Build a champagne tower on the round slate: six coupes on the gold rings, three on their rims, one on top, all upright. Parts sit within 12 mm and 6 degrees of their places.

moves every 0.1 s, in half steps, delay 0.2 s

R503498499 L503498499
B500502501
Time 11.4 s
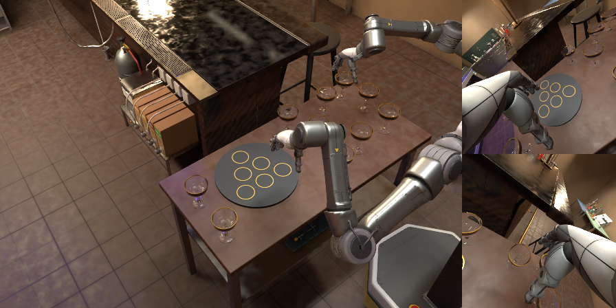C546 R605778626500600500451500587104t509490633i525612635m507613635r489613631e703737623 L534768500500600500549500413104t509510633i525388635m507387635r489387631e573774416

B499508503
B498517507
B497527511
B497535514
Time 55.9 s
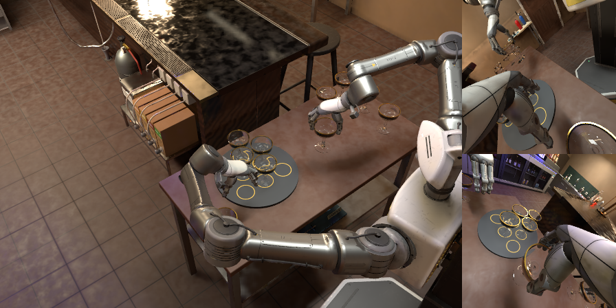C546 R570779544501600500410501544081t511504634i525599636m507603635r489600631e675715568 L489796488500600501412500452104t509509633i525389635m507389636r489389631e482734398

R403468443501492503500t500515500 L451520419
R403470443501494503500t500515500e385482481 L466522443
R402474445500494500500t500515500e385484474 L481522468
R403478447500494500500t500515500e388490469
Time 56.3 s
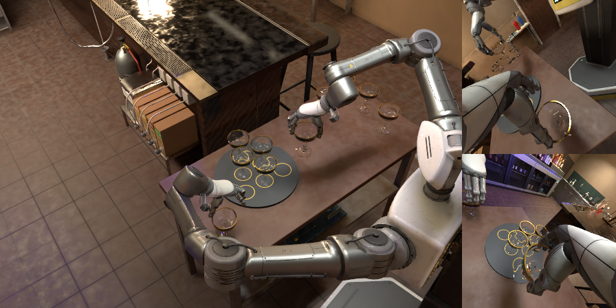C546 R550772532501600500408501539081t511504634i525599636m507603635r489600631e651712567 L478800470500600500412500452104t509509633i525389635m507389636r489389631e483736383

R401482446501494503500t500515500e391498466 L502502497
R400488448501494503500t499515500e396504462 L504496501
R400496448501494503500t499515500e396512457
R398506451501494503500t499515500e400518452
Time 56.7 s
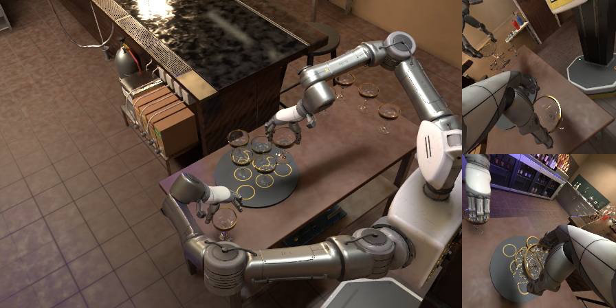C546 R529768520501600500407501536081t511504634i525599636m507603635r489600631e628709561 L476803467500600500412500452104t509509633i525389635m507389636r489389631e483737381

R399520457501494503500t499515500e404526453
R403540462501494503500t499515500e410538455
R414560474t499515500
R433582489499496504500t499515500
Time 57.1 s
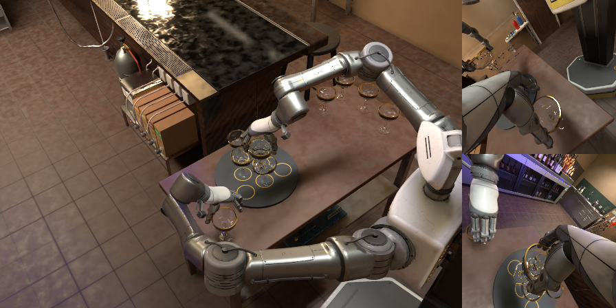C546 R507771510502600500405502531081t511504634i525599636m507603635r489600631e607711551 L476803467500600500412500452104t509509633i525389635m507389636r489389631e483737381

R453596502499496504500t499515500
R476606518501496503500t499515500
R493600524501496503500t499515500
R506578523t499515500
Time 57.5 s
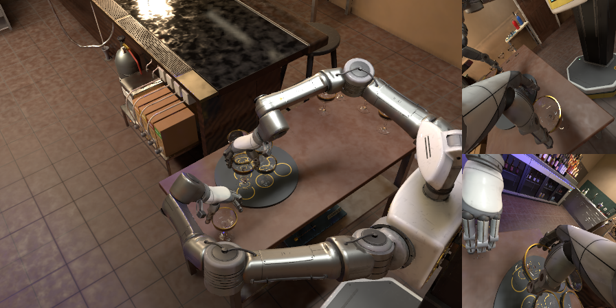C546 R494788508501600500404501529081t511504634i525599636m507603635r489600631e593722545 L476803467500600500412500452104t509509633i525389635m507389636r489389631e483736381

R509550518t499515500
R506522509t499515500
Rt499515500
Rt499515500
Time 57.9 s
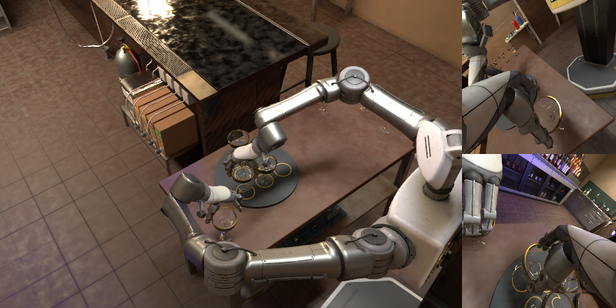C546 R494803512500600500404500527081t511504634i525599636m507603635r489600631e593732547 L477803467500600500412500452104t509509633i525389635m507389636r489389631e483736381

R504496501t499515500
Rt499515500
Rt499515500
Rt499515500
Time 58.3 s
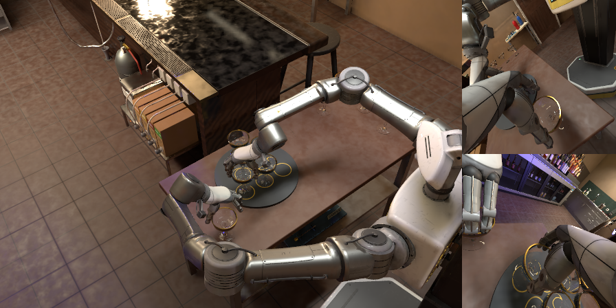C546 R494803512500600500404500527081t511504634i525599636m507603635r489600631e593732547 L476803467500600500412500452104t509509633i525389635m507389636r489389631e483736381

Rt499515500
R506496502t499515500 L506498502
Rt499515500
Rt499515500
Rt499515500
Rt499515500
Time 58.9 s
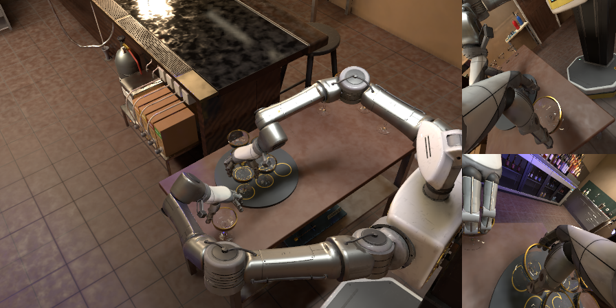C546 R494803512500600500404500527081t511504634i525599636m507603635r489600631e593732548 L477803467500600500412500452104t509509633i525389635m507389636r489389631e483736381

Rt499515500
R504506505t499515500
R507516512t499515500
R508524513t499515500
R506526509t499515500
R505522503t499515500
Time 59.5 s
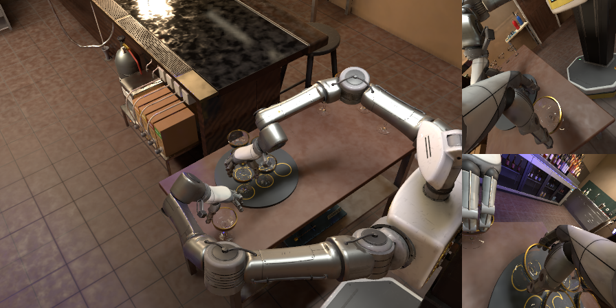C546 R494805513500600500404500527081t511504634i525599636m507603635r489600631e593733548 L477803467500600500412500452104t509509633i525389635m507389636r489389631e483736381

R503514499t499513500i499494500
Rt499506500i500497500m500498500r500499500
Rt500499500i500501500m500501500r500501500
hold
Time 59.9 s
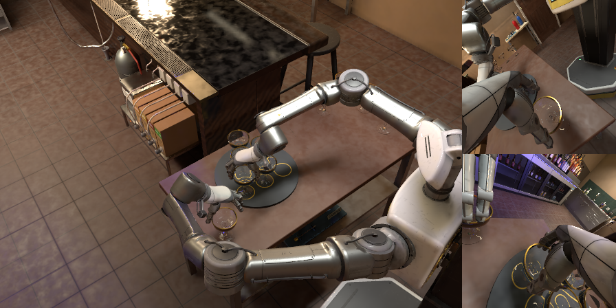C546 R495810514500600500404500527081t511503634i525599636m507603635r489600631e593736549 L477803468500600500412500452104t509509633i525389635m507389636r489389631e483736381

Ri500501500m500501500r500501500
Rt500500501i500501500m500501500r500501500
Rt500499500i500502500m500502500r500502500
Rt499494500i500506500m500505500r500507500
Rt498489499i500510500m500508500r500509500
Rt499491500r500508500
Rm500503500
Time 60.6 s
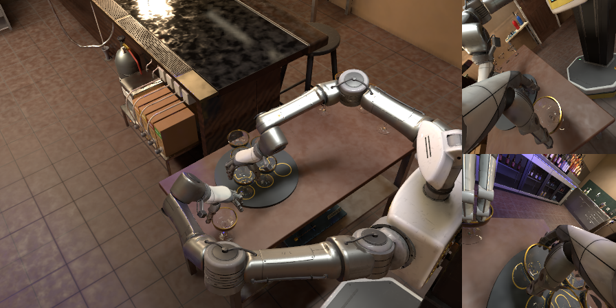C546 R495810514500600500404500527089t510500634i525603636m507606635r489604631e593736549 L477803467500600500412500452104t509509633i525389635m507389636r489389631e483736381

R503492499
R503478499m500499500
R507464504500502500500
R515450517500504500500
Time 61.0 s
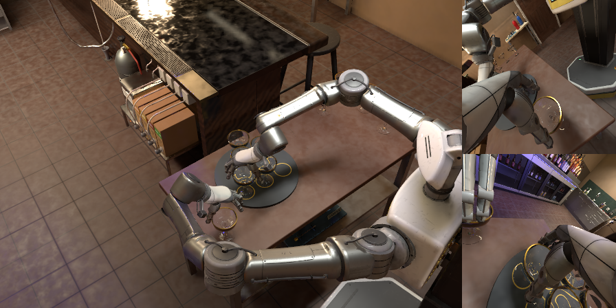C546 R495810514500600500404500527104t509491633i525611635m507612635r489611631e593736549 L477803467500600500412500452104t509509633i525389635m507389636r489389631e483736381

R531446537500508500500
R552454563500514500500
R567464583500518500500 L503496502
R575474593500524500500
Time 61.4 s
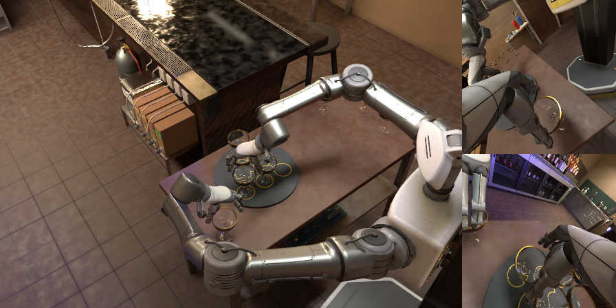C546 R497801518500600500405500530104t509491633i525611635m507611635r489611631e597730551 L477803467500600500412500452104t509509633i525389635m507389636r489389631e483736381

R577482594501526498500
R575488593501528498500
R576490596499530497500
R576492596498532499500
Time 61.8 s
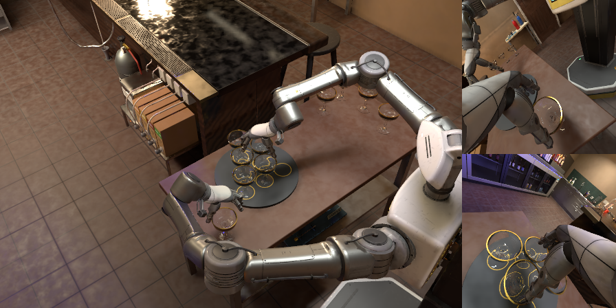C546 R511795536499600500410499544104t509491633i525611635m507611635r489611631e612725560 L477803468500600500412500452104t509509633i525389635m507389636r489389631e483736381

R577494594500532500500e567488523
R577494594501534498500
R577496594501534498500
R576498596501534498500
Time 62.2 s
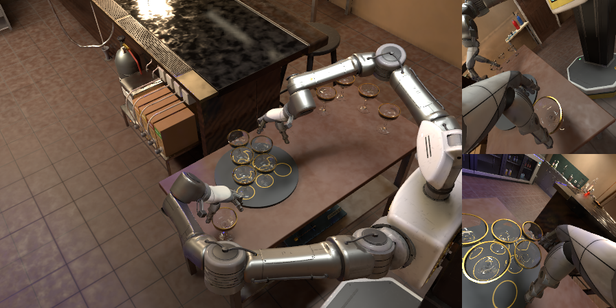C546 R526794555499600500422500563104t509491633i525611635m507611635r489611631e628722566 L477803468500600500412500452104t509509633i525389635m507389636r489389631e483736381

R576500596501534498500
R577500594500536500500
R575500593500536500500
R575502593501534498500
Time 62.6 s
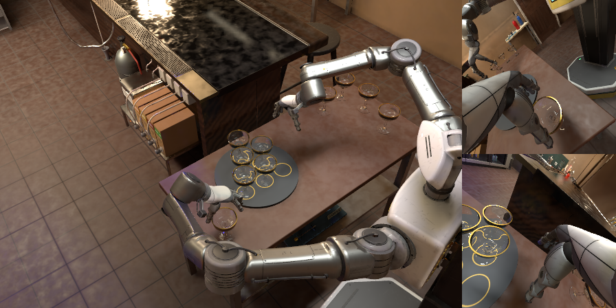C546 R541794575500600500440500580104t509491633i525611635m507611635r489611631e641721570 L477803468500600500412500452104t509509633i525389635m507389636r489389631e483736381

R575504593501534498500
R575504593501534498500e537504503
R575506593500532500500e532504502
R575506593502530501500
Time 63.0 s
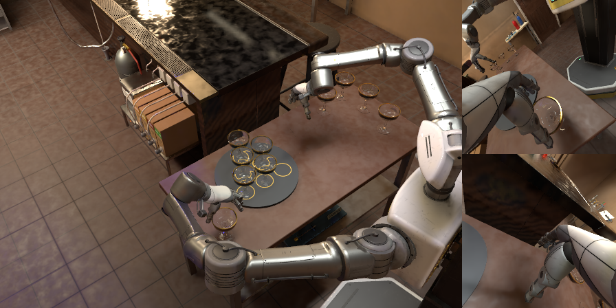C546 R556794594500600500461500592104t509491633i525611635m507611635r489611631e652722571 L477803468500600500412500452104t509509633i525389635m507389636r489389631e483736381

R575508593503528499500
R575510593501528498500
R573512592500526500500
R572516591500524500500
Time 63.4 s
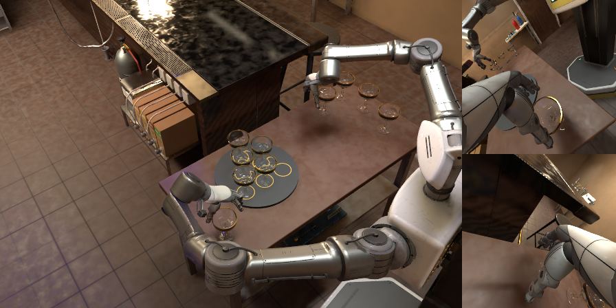C546 R571796614500600500482500598104t509491633i525611635m507611635r489611631e660723572 L477803468500600500412500452104t509509633i525389635m507389636r489389631e483737381

R564518581503518499500
R549522559503512499500
R532518535
R514510514502502501500
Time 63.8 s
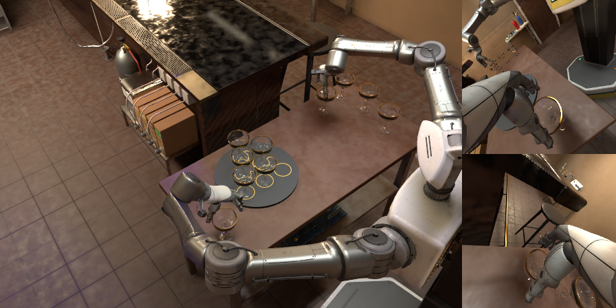C546 R585800632500600499499501600104t509491633i525611635m507611635r489611631e664727573 L477803468500600500412500452104t509509633i525389635m507389636r489389631e483737381

hold
hold
hold
R501498498
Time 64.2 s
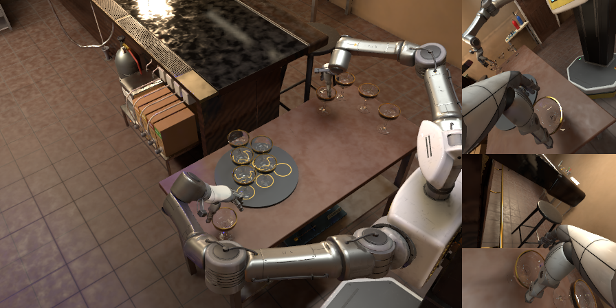C546 R589802637500600500501500600104t509491633i525611635m507611635r489611631e665729573 L477803468500600500412500452104t509509633i525389635m507389636r489389631e483737381

hold
R499498497
hold
R499498497
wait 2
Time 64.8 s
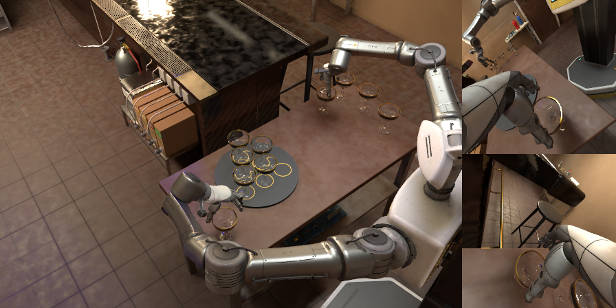C546 R589802637500600500501500600104t509491633i525611635m507611635r489611631e665729573 L477803468500600500412500452104t509509633i525389635m507389636r489389631e483737381

R501512498
R501526498
R501538498
R501542498t500503500i499497500m500498500r500498500
R502536497t501506500i499494500m500495500r500494500
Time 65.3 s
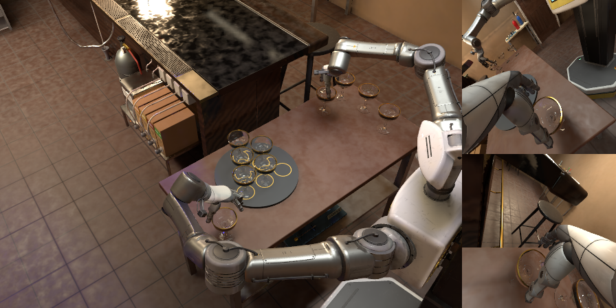C546 R589805637500600500501500600104t509491633i525611635m507611635r489611631e665730573 L477803468500600500412500452104t509509633i525389635m507389636r489389631e483737381

R502524497t501509500i500491500m500492500r500491500
R501508498t502510500i500491500m500490500r500490500
Rt502510500i500490500m500489500r500489500
R501498498i500490500m500489500r500489500
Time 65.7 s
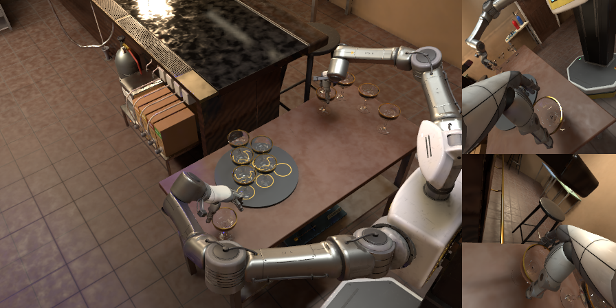C546 R589813637500600500501500600092t510497634i525605635m507607635r489606631e664733574 L477803468500600500412500452104t509509633i525389635m507389636r489389631e483737381

Rt500505501i500499500m500499500r500497500
Rt500512501i500498501
Rt501519501i499496501m500499500r500499500
R501496498t501518501i499494501m500496500
